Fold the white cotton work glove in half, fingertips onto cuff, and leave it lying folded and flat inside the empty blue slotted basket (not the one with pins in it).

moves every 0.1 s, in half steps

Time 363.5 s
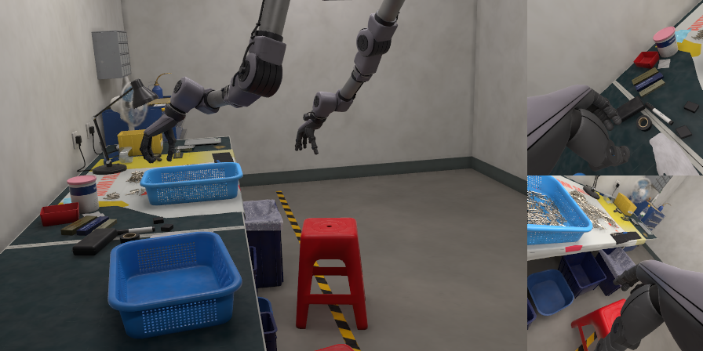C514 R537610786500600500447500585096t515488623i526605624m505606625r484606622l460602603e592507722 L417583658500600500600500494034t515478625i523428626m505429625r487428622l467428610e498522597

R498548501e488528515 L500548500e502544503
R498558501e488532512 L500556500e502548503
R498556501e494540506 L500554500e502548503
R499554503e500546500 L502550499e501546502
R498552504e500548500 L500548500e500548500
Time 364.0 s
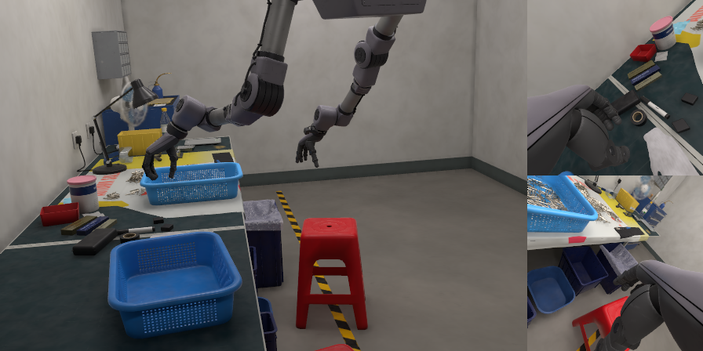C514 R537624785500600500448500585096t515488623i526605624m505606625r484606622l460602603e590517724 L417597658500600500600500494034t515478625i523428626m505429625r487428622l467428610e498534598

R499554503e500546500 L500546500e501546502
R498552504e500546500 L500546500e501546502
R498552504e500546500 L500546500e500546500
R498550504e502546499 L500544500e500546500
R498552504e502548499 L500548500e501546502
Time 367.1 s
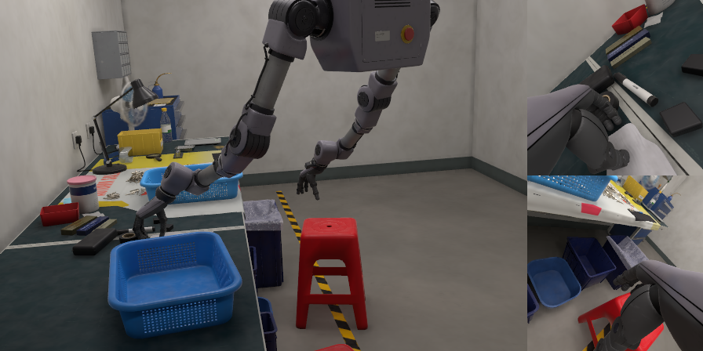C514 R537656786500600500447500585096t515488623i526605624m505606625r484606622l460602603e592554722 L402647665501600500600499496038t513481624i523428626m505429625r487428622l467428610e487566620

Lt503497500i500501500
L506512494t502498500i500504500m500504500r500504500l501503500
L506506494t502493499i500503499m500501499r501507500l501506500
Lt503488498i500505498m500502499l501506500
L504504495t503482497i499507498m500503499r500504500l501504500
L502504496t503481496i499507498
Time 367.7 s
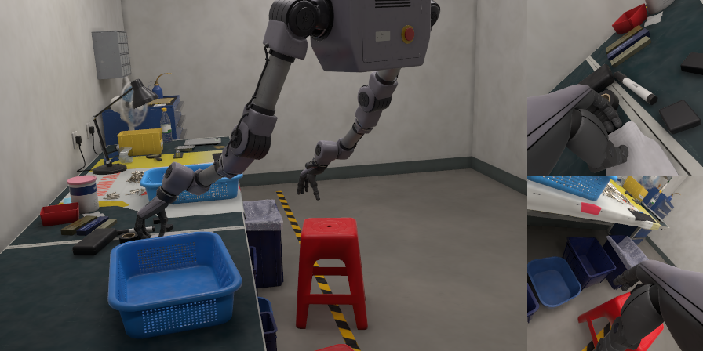C514 R537656786500600500447500585096t515488623i526605624m505606625r484606622l460602603e592554722 L403647665501600500600499496024t515472623i522435624m505433624r488435622l468434610e488567619

Lr500501500
Lt501490498i500504500m500503500r500503500l501503500
Li500503500m500503500
L502492499i500503500m500504499r500503500l501503500
L506478499t500496499i500504499m500504499r500504500l501503500
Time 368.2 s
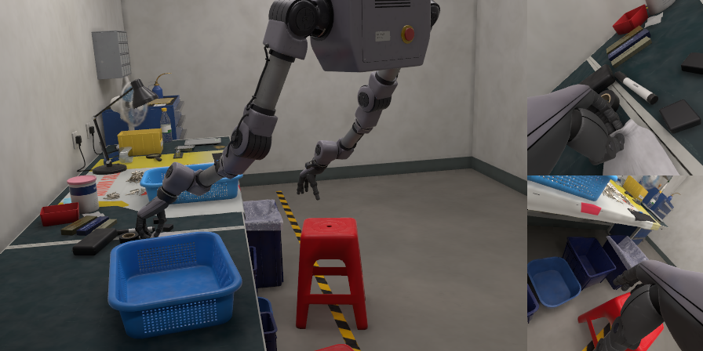C514 R537656786500600500447500585096t515488623i526605624m505606625r484606622l460602603e592554722 L404646665500600500600500496006t516460621i522441623m505437624r488438622l469437610e488567618

L515462498t500496499i500504499m500504499l501503500
L527452498t500496499i500504500m500503500r500503500l501503500
L544448499r500502500
L560448498t500495499i500505499m500502500r500502500l500502500
L578456497i500505499m500503500r500502500l500502500
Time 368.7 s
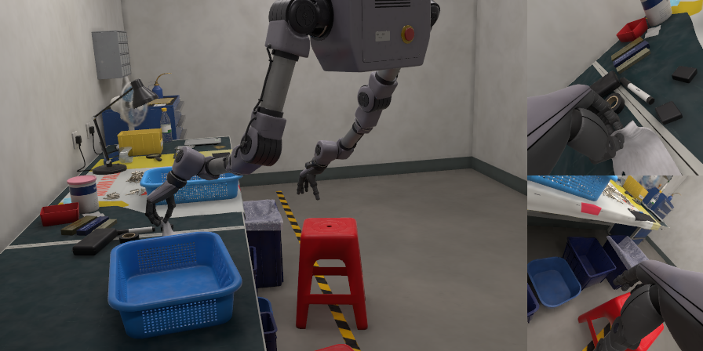C514 R537656786500600500447500585096t515488623i526605624m505606625r484606622l460602603e592554722 L414634664500600500600500496003t516459621i521442624m505441624r488442622l469441610e495569607

L589470497t500494499i500506499r500502500l501502500
L594494496t500494498m500503500r500502500l500502500
L592518497t501492497i499507498m500503499r500503500l501503500
L582538496m500504499r500503500
L569548498i499508497
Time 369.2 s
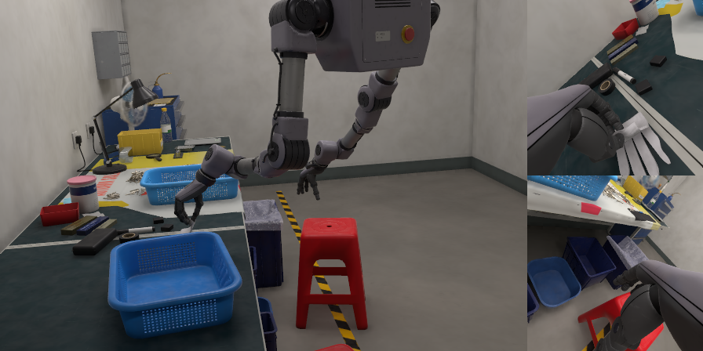C514 R537656786500600500447500585096t515488623i526605624m505606625r484606622l460602603e592554722 L435635663500600500600500496001t516459622i521443625m505443624r489446622l470444610e513572601

L553552498t501491497
L538548500l500501500
L523536500m500503499
L512518500r500501500
hold
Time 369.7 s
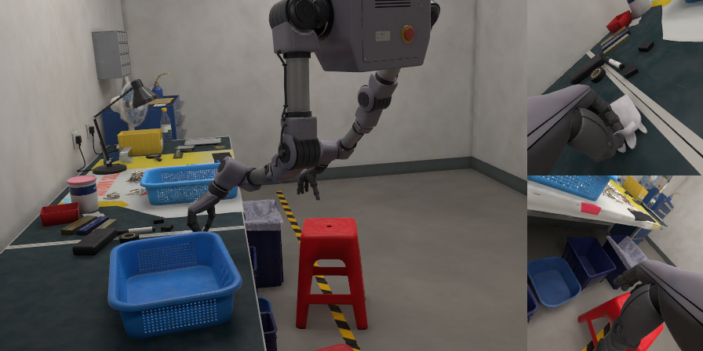C514 R537656786500600500447500585096t515488623i526605624m505606625r484606622l460602603e592554722 L444645663500600500600500496001t516459622i521443625m505443624r489447622l470446610e520572603

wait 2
Lt500494498i500505498m500501499r500498500l500498500
L499498498t500506501i500495500m500492501r499489501l498491501
Lt499519502i501485501m500484501r498483501l496481500
L500496500t499522503i502483501m500484501r498480500l497484500
L498486501t499518502m500488500r499487499
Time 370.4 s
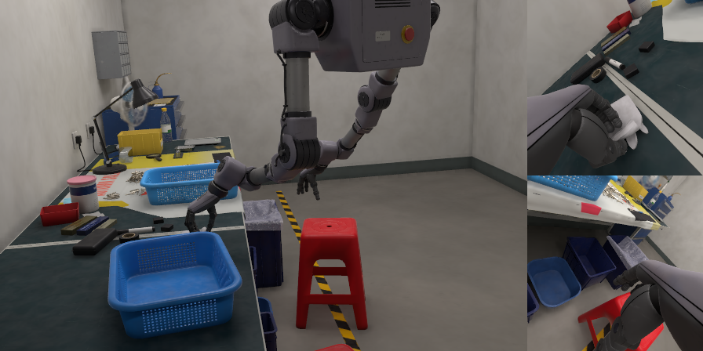C514 R537656786500600500447500585096t515488623i526605624m505606625r484606622l460602603e592554722 L444644663500600500600500496020t516469623i522434625m505433625r488435623l468433610e520572602

L494476501r499493499l499494499
L484474501t500503500m500498500
L472478501
L459484502
L448494504
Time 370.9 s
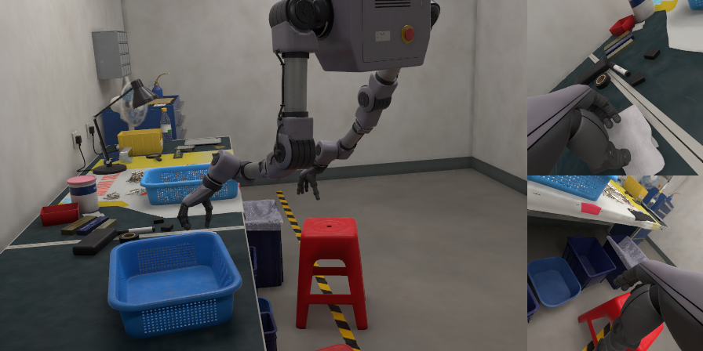C514 R537656786500600500447500585096t515488623i526605624m505606625r484606622l460602603e592554722 L440639663500600500600500496042t515481625i523425626m505425625r487425622l466425609e516572602

L443502502
L444506501
L453516500
L466524502
L482520502
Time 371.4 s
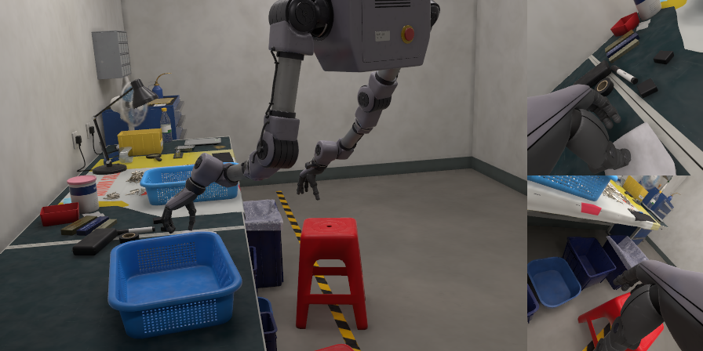C514 R537656786500600500447500585096t515488623i526605624m505606625r484606622l460602603e592554722 L426642663500600500600500496042t515481625i523425626m505425625r487425622l466424609e505571606

hold
hold
hold
L498510501
L496520500
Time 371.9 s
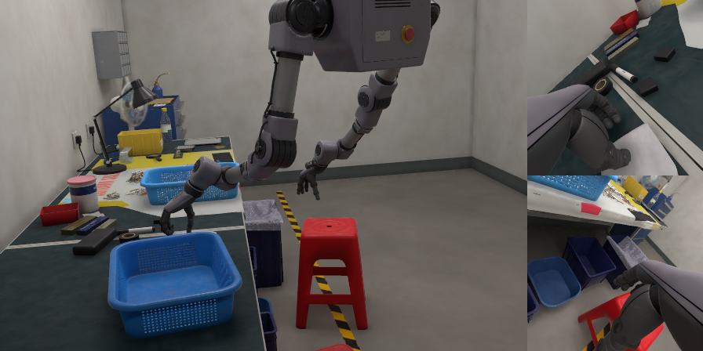C514 R537656786500600500447500585096t515488623i526605624m505606625r484606622l460602603e592554722 L425644663500600500600500496042t515481625i523425626m505425625r487425622l466424609e505571607

L496522500
L498518501
L500512500
hold
hold
Lt501495500i500504500m500504500r500504500l501504500
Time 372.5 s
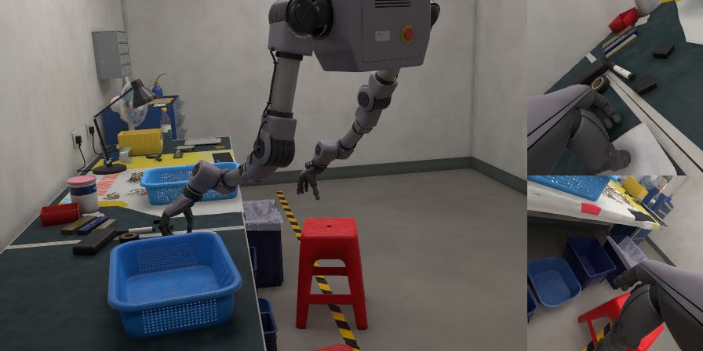C514 R537656786500600500447500585096t515488623i526605624m505606625r484606622l460602603e592554722 L424647664501600500600499496043t514483624i523425626m505425625r487425622l466424609e504571608

Lt501494500i499506500m500505500r500505500l501505500
Lm500505500r500505500l501505500
Lt501498500i499506500m500505500r500505500l501505500
Lt501499500i499506500m500505500r500505500l501505500
Li499506500m500505500r500505500l501505500
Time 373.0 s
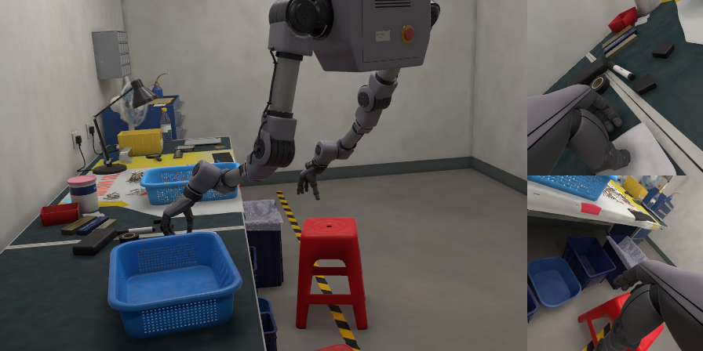C514 R537656786500600500447500585096t515488623i526605624m505606625r484606622l460602603e592554722 L424647664501600500600499496035t514482625i522433626m505432625r487432622l467432609e504571608

Li499506500m500505500r500505500l501505500
Li499506500m500505500r500505500l501504500
Li499506500m500505500r500505500l501504500
Li499505500m500505500r500505500l501504500
Lm500505500r500505500l501504500
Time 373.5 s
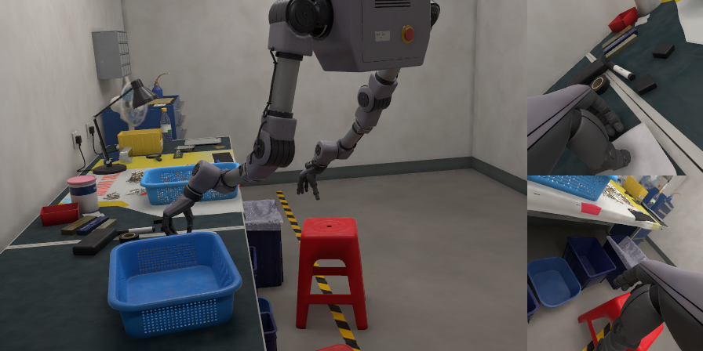C514 R537656786500600500447500585096t515488623i526605624m505606625r484606622l460602603e592554722 L424647664501600500600499496027t514482625i521442626m505440626r488440622l469438609e504571608

Lt501494499i500503499m500501499r501506500l501506500
Lt501487498i500506498m500502499r501507500l501507500
Lt501493500i500500499m500502500r500501500l500501500
Lt501492499i500502499m500501500r500501500l500502500
L499506498t502487498i500504499m500503499r500503500l501503500
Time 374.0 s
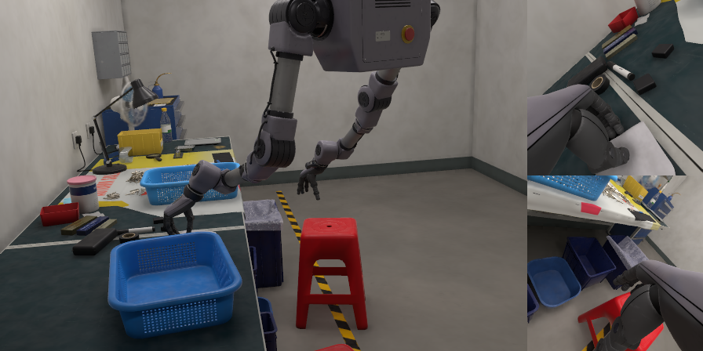C514 R537656786500600500447500585096t515488623i526605624m505606625r484606622l460602603e592554722 L424647664501600500600499496020t514479624i521446624m505443625r489445622l470444609e504571608

Lt502480495i499509497m500504498l501505500
Lt502480496r500504500
Li500506498m500504499r500503500l501503500
Lt502488497
L501494497t502487497i499506499m500505499r500503500l501503500
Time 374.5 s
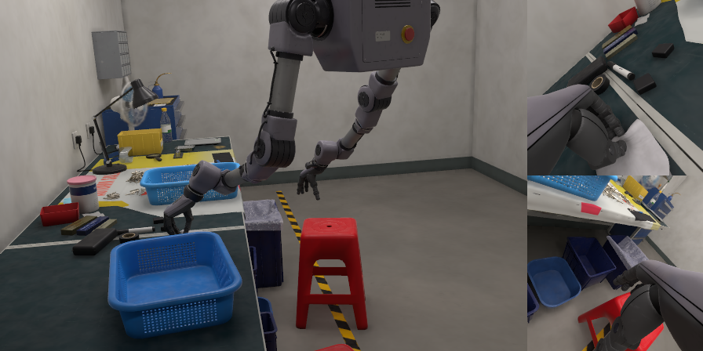C514 R537656786500600500447500585096t515488623i526605624m505606625r484606622l460602603e592554722 L424647664501600500600499496006t515469623i521452623m505446624r489450622l471449609e504571608

L503474498m500505499
L509450499t501487497i499507498m500506499
L513430499t501486496i499509497m500507498
L521418499t501487496i499508497
L525410499t501489497m500506498
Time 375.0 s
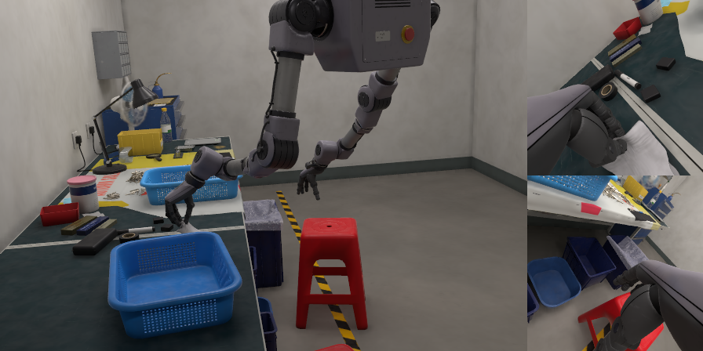C514 R537656786500600500447500585096t515488623i526605624m505606625r484606622l460602603e592554722 L427633663500600500600500496003t515469623i520453624m505449625r489453622l472452609e506571602

L524406501500506500500t500491498i500505498m500504499
L516410507501516502500t500493499i500504499
L504420518502526503500t500495499i500503499m500502500
L499426533505534504500t500496500
L496430551505540504500i500503499m500502500
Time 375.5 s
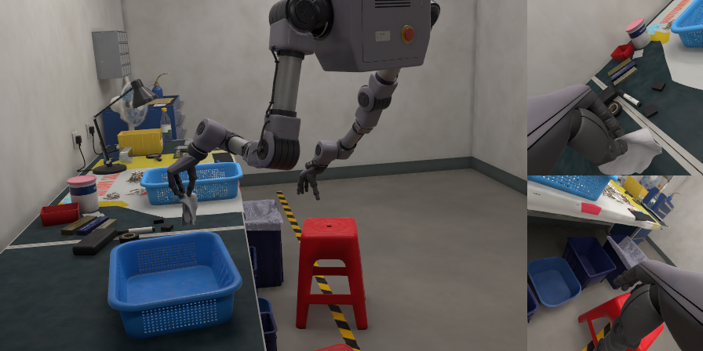C514 R537656786500600500447500585096t515488623i526605624m505606625r484606622l460602603e592554722 L430611667498600502598503480003t516469624i520452625m505450625r489453622l472452609e506570596

L496434566506540506500t500497499
L493442572506540506500i500502499
L495450576506540506500t499497499
R500500500 L493460572506540506500
L494472567506540506500
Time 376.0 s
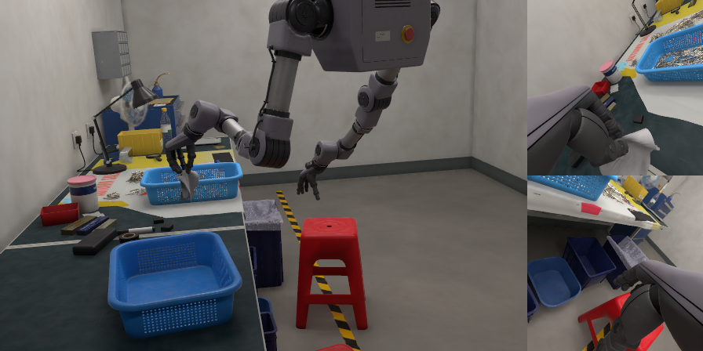C514 R537656786500600500447500585096t515488623i526605624m505606625r484606622l460602603e592554722 L429597685494600508584509446004t516471625i520454624m505451626r489453622l472452609e500570604

L495482557506538506500
L496486554506538506500t499496499
L496488551505538504500
L496488554508540505500
L495488557508540505500
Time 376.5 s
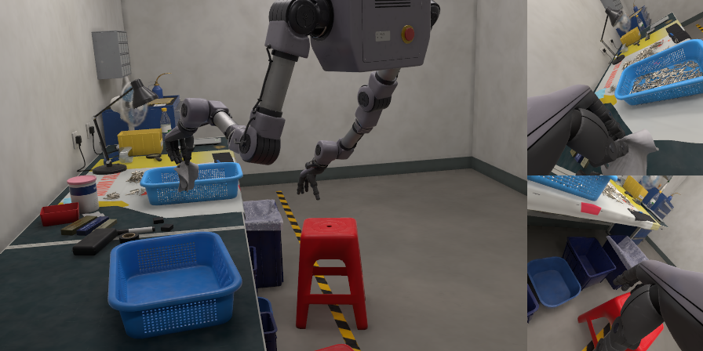C514 R537656786500600500447500585096t515488623i526605624m505606625r484606622l460602603e592554722 L428594699494599514563515424004t516471625i520454624m505451625r489453622l472452609e493569611

L495490557506540506500
L494492560506540506500
L494494560506540506500
L494494562506540506500
L494496562506538506500
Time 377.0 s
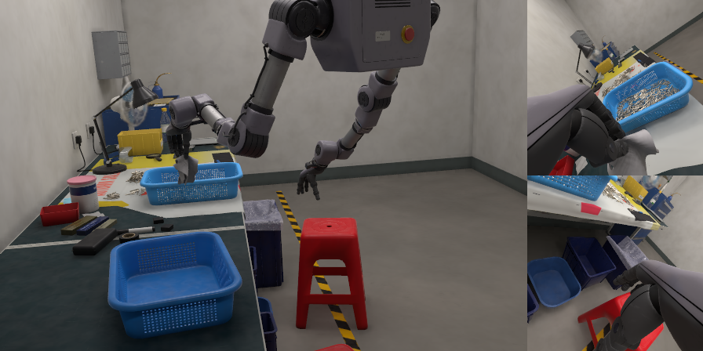C514 R537656786500600500447500585096t515488623i526605624m505606625r484606622l460602603e592554722 L426591716495597522527522406004t515471625i520454624m505451625r489453622l472452609e485565622

L496498551505530504500
L498498527
hold
L501500497500500500500
hold
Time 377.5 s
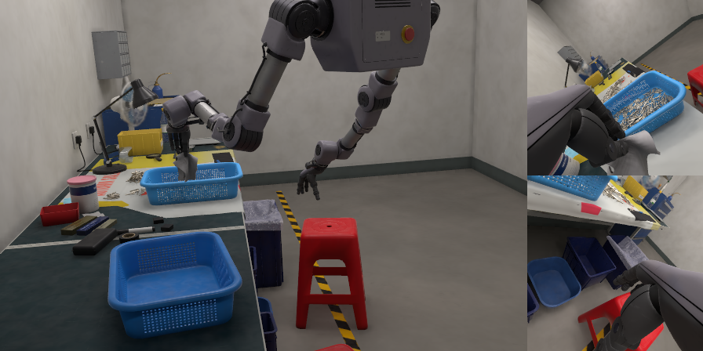C514 R537656786500600500447500585096t515488623i526605624m505606625r484606622l460602603e592554722 L426591723496597524514525404004t515471625i520454624m505451625r489453622l472452609e482563628

L500500500
hold
hold
hold
B496502501
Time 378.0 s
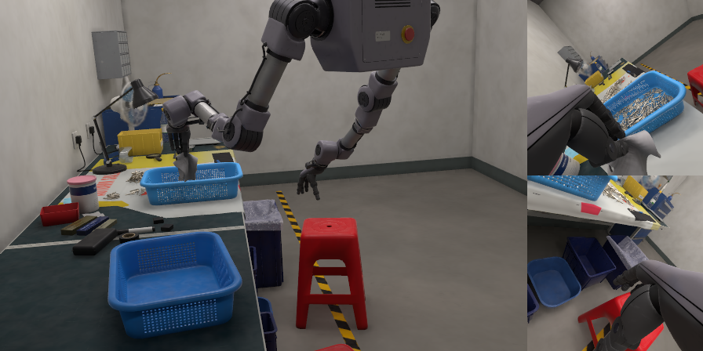C514 R537656786500600500447500585096t515488623i526605624m505606625r484606622l460602603e592554722 L426591723496597524514525404004t515471625i520454624m505451625r489453622l472452609e482563628

B489506502
B480511503
B472516504
B465520505
B458524506
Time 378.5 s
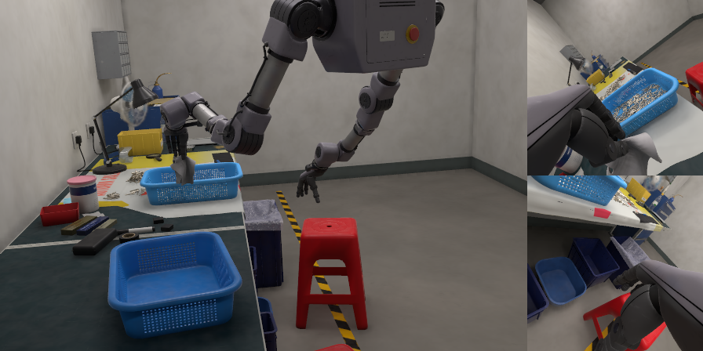C514 R536656775500600500447500585096t515488623i526605624m505606625r484606622l460602603e592554710 L426591711496597524515525404004t515471625i520454624m505451625r489453622l472452609e483563615

B452527507
B448529507
B444531508
B438533509
B436534509
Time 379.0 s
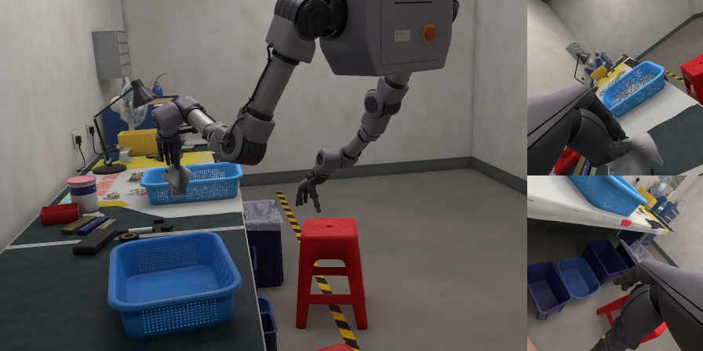C514 R534656745500600500444500583096t515488623i526605624m505606625r484606622l460602603e591554679 L425591678495597524517525405004t515471625i520454624m505451625r489453622l472452609e485563581

B434535509
B435536509
B436536509
B439534509
B442532509
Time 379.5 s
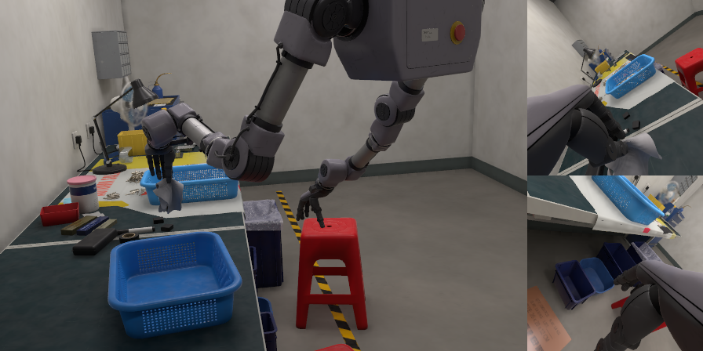C514 R533656700500600500441500581096t515488623i526605624m505606625r484606622l460602603e592554642 L426591630495597524521525405004t515471625i520454624m505451625r489453622l472452609e489563540

B445531508
Lt500496500 B450528507
B456525506
B462521506
Lm500501500 B468518505
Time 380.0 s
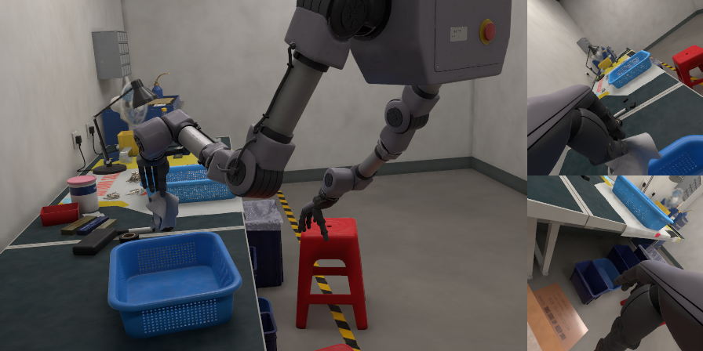C514 R532656671500600500439500580096t515488623i526605624m505606625r484606622l460602603e593554613 L428591597494597524523525406003t515471625i520454624m505451625r489453622l472452609e493563509

B476514504
Lt500495499 B483510502
B492505501
Lm500501499
hold
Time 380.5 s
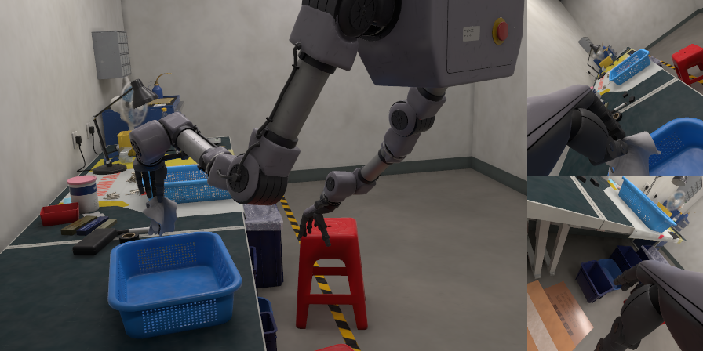C514 R532656662500600500439500579096t515488623i526605624m505606625r484606622l460602603e594554605 L429591587494597524524525406003t515471625i520454624m505452626r489453622l472452609e495563499

hold
Lm500501500
hold
hold
hold
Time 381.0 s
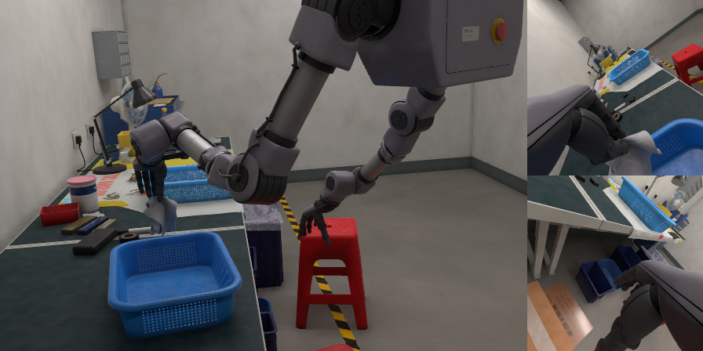C514 R532656662500600500439500579096t515488623i526605624m505606625r484606622l460602603e594554605 L429591588494597524524525406003t515471625i520454624m505452626r489453622l472452609e495563500

hold
hold
hold
L500504500
L500528500
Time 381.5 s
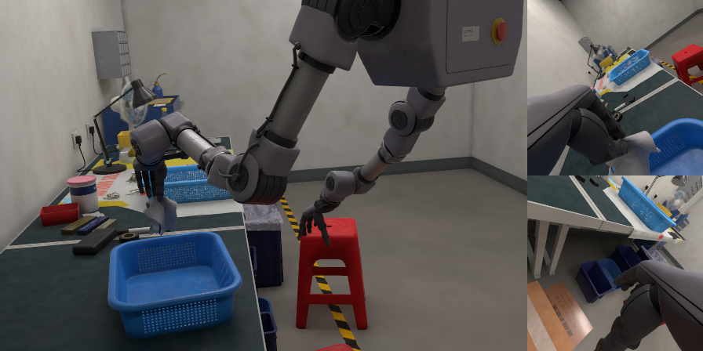C514 R532656662500600500439500579096t515488623i526605624m505606625r484606622l460602603e594554605 L429591588494597524524525406003t515471625i520454624m505452626r489453622l472452609e495563499

L501556497
L504578494500498500500
L504588489
L508592479500498500500
L509590467
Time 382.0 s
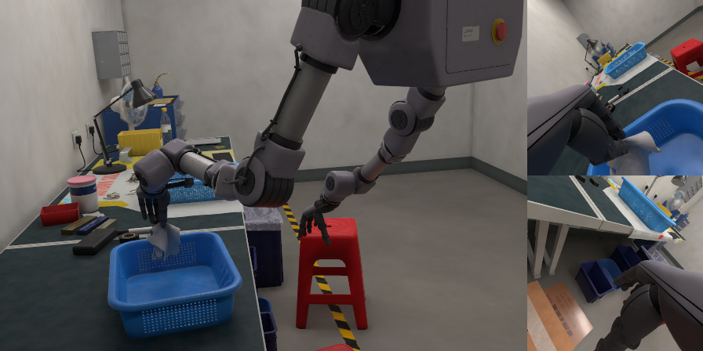C514 R532656662500600500439500579096t515488623i526605624m505606625r484606622l460602603e594554605 L429608586494597524525525406003t515471625i520454624m505452626r489453622l472452609e498565499

L513586454
L514582442
L517576434
L518568431
L518558431
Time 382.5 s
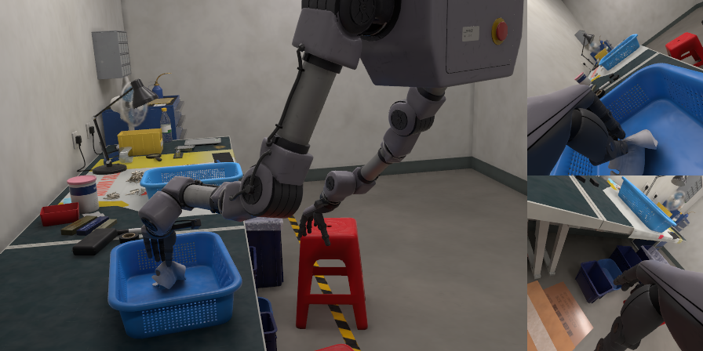C514 R532656662500600500439500579096t515488623i526605624m505606625r484606622l460602603e594554605 L433631571493597524525525406003t515471625i520454624m505452626r489453622l472452609e501567489

L518554431
L517544434
L515536439
L514528447
L512524455
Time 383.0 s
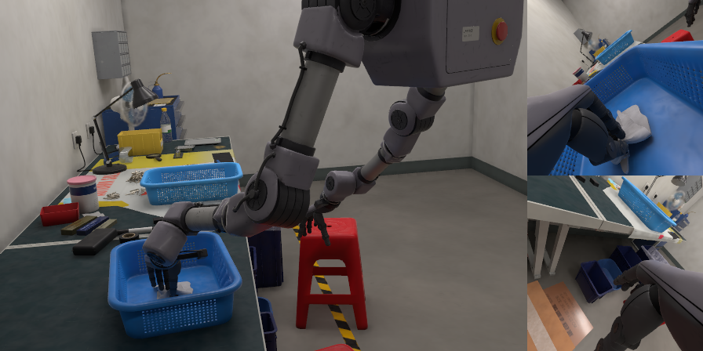C514 R532656662500600500439500579096t515488623i526605624m505606625r484606622l460602603e594554605 L438642555493597524525525406003t515471625i520454624m505452626r489453622l472452609e504566476

L508512474
hold
L500500500
hold
Li500499500
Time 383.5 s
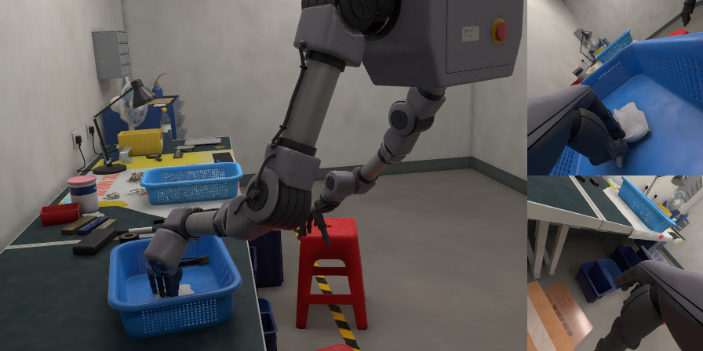C514 R532656662500600500439500579096t515488623i526605624m505606625r484606622l460602603e594554605 L438643551493597524525525406003t515471625i520454624m505452626r489453622l472452609e504566474

L501500497t500498499i501494502m500495500r500494500l499495501
L502498495t500502499i501484502m500489500r499488500l496482502
L503498492t500505499i502477501m500476502r498480500l496481501
L503498492i502481500m500482501r499485500l497484499
L502498495t500504500m500489499r499492499
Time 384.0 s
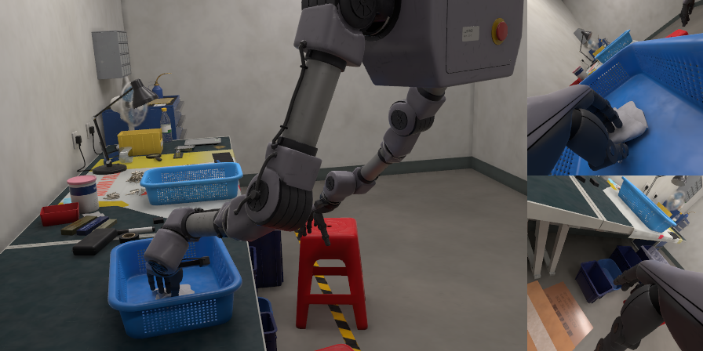C514 R532656662500600500439500579096t515488623i526605624m505606625r484606622l460602603e594554605 L439643550494597524525525406028t515475624i522433626m505431627r488434622l468432610e504566472

L502496495r499494500l499495499
L501496493
L502496490i500499500
L504488485497500499500
L506474480495500498500t500501500i500499500m500499500r500499500
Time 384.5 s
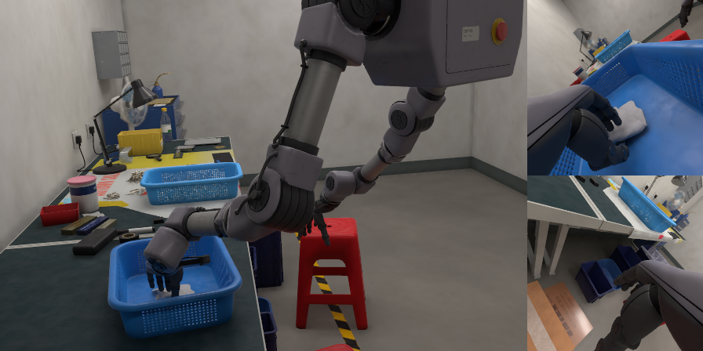C514 R532656662500600500439500579096t515488623i526605624m505606625r484606622l460602603e594554605 L440641547494597523525524406031t515476624i523430626m505430625r487430622l467429610e505565469

L501452484490500498500t500504500i500496500m500495500r500496500l499496500
L497432493488500497500t500508500i501492500m500492500r499492500l498493500
L487414504487500495500
L482406509485500496500
L476398514484500494500i500499500r500499500
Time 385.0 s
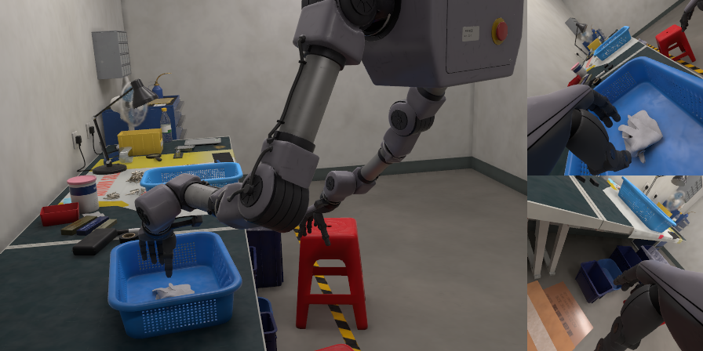C514 R532656662500600500439500579096t515488623i526605624m505606625r484606622l460602603e594554605 L437621546497599511526512404047t515484624i523422626m505423625r486422622l465422610e502562462

L473402517484500494500
L467406520485500496500
L469420519485500496500
L480450514
hold
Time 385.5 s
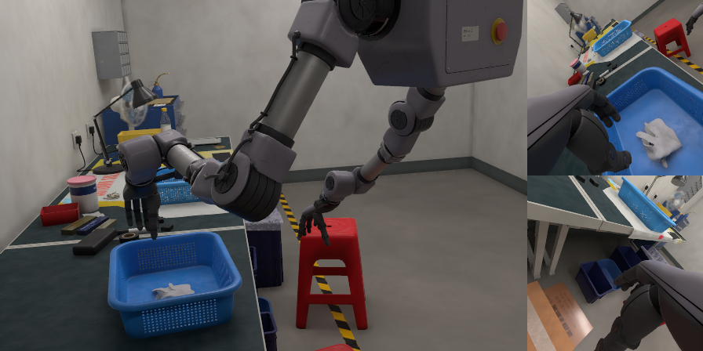C514 R532656662500600500439500579096t515488623i526605624m505606625r484606622l460602603e594554605 L431602550500600500526500404047t515484624i523422626m505422625r486422622l465422610e491558467

L502500499
hold
L500506500t500498500i500502500m500501500r500502500l500501500
L511532499t500497500m500501500r500503500l500502500
L522564496503500501500t501491499i500505499m500502500
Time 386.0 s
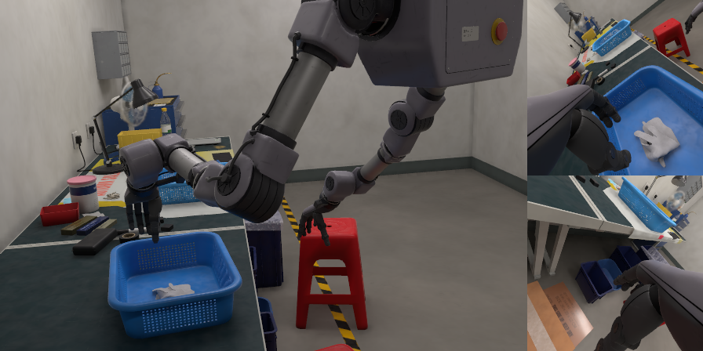C514 R532656662500600500439500579096t515488623i526605624m505606625r484606622l460602603e594554605 L432606549500600500526500403044t515482624i523424626m505423625r487424622l466423610e493559467

L527580496505500502500t500499500i500501500
L524582495505500502500t500496500i500503500
L522582496505500502500t500503500i500499500
L521580497t500502500
L519582498504500500500
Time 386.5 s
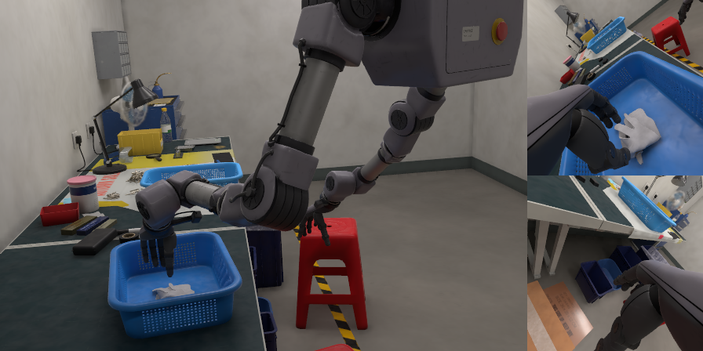C514 R532656662500600500439500579096t515488623i526605624m505606625r484606622l460602603e594554605 L438627549499600504526504404041t515481624i523425625m505424625r487425622l466424610e502565470

L517582499505500502500
L513576498
L510568497
L506554499
L504540500
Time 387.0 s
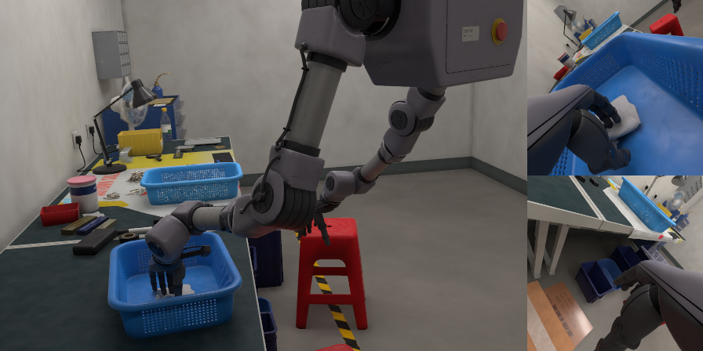C514 R532656662500600500439500579096t515488623i526605624m505606625r484606622l460602603e594554605 L441645548498600507526507404041t515481624i523425625m505424625r487425622l466424610e506567476

L502520499
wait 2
Lm500500501
Lm500500502
hold
Li500499501m500499502r500501500l500499500
Lt500497500i500503500m500502500r500504500l501503500
Lt500496500i500505500m500505500r500505500l501504500
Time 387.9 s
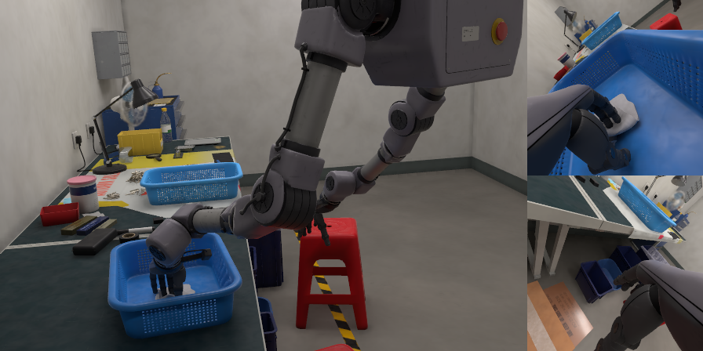C514 R532656662500600500439500579096t515488623i526605624m505606625r484606622l460602603e594554605 L441646549498600507526508404041t515481624i523425626m505426625r487425622l466423610e506568477

Li499506500r500505500
L503506496t500496500r500506500l501504500
Lt500497500i500505500m500504500r500506500l501504500
Lt500497501i499506500m500504501r501506500l501505500
Lt500497501i499506500r501506500l501505500
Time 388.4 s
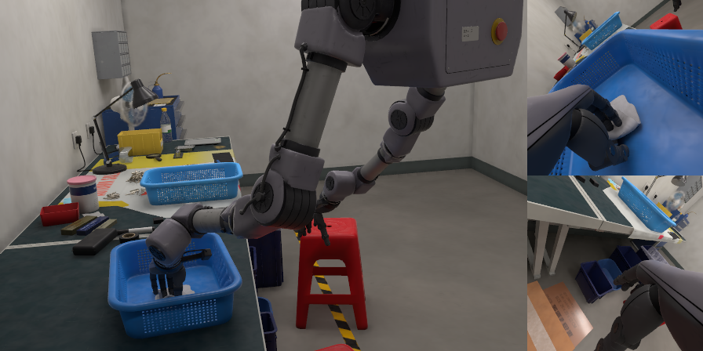C514 R532656662500600500439500579096t515488623i526605624m505606625r484606622l460602603e594554605 L441646549498600508526508404029t515476624i522432626m505431624r488434622l467430610e506568477

Lt500496500i499506500m500503501r501506500l501505500
Lt500494500i499507500m500504501r501506500l501506500
Lt500494500i499507500m500504501r501506499l501506500
Lt500495500i499507500m500504501l501506500
Lt500494500i500505499m500504501l501505500
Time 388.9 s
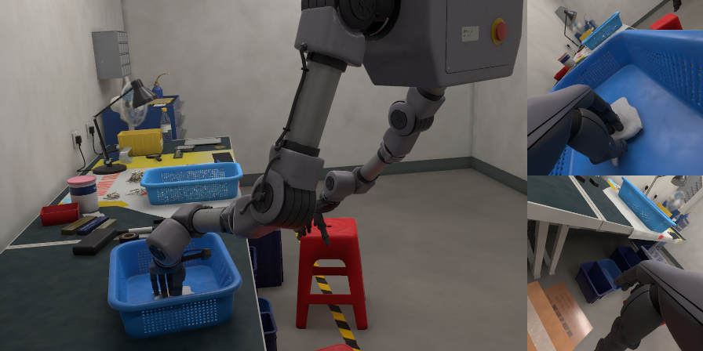C514 R532656662500600500439500579096t515488623i526605624m505606625r484606622l460602603e594554605 L441645549498600508526508404014t515468625i521441626m505438625r488442622l469439610e506568477

Lt500494500m500504501
Lm500504501
Lt500495498i500505499m500500501r500503500l501503500
Lt501489496i499509498m500502499r501506500l501506500
Lt501487495i499510497m500503499
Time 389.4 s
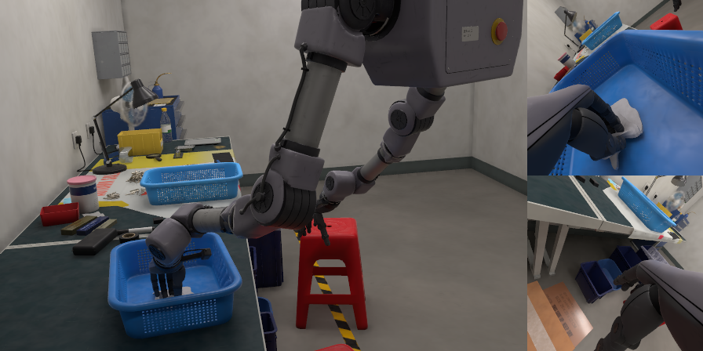C514 R532656662500600500439500579096t515488623i526605624m505606625r484606622l460602603e594554605 L441645549498600507526508404005t515463624i521445626m505442625r489445622l470445610e506568477

Lt501490497i499508498m500502500
L503496496t500491498i499507498
L502478499t500492498m500501500r500502500
L499458507t500493498i500506498l500501500
L494438516t500494498r500502500
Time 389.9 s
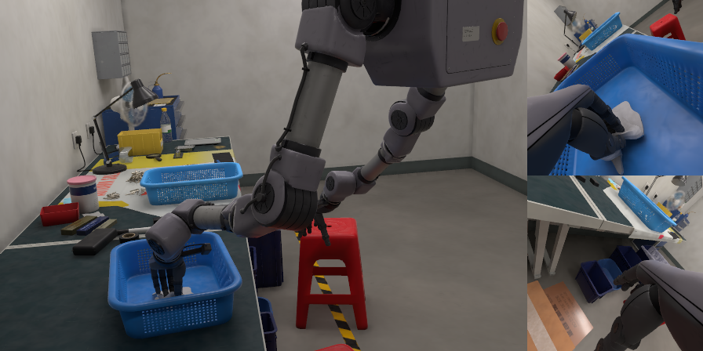C514 R532656662500600500439500579096t515488623i526605624m505606625r484606622l460602603e594554605 L441641549498600507526507404004t515463625i521446626m505442625r489450622l471448610e506567476

L490428525t500495499i500505499
L489426532t500496499m500501500
L484422545t500497499i500504499
L479422554r500501500l500501500
L475430563503500501500
